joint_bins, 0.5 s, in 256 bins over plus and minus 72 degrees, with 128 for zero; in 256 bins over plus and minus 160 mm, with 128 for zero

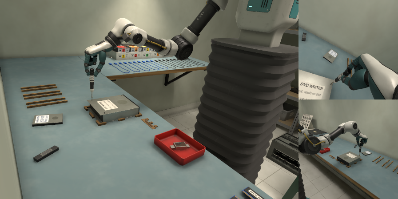R joints 16 21 92 6 -64 23, 548 -397 960, 16 -2 -99, 93 -35 16, 2, tips 23 37 124, 18 63 126, 6 45 63, -10 43 56, -21 38 54. Torso joints 456. Base. Camera 968 363 1226, -65 -65 -40, -73 67 9

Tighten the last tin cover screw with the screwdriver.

128 128 126 128 130 128 0 128 128 128 128 128 128 128 128 128 128 128 128 128 128 128 128 128 128 128
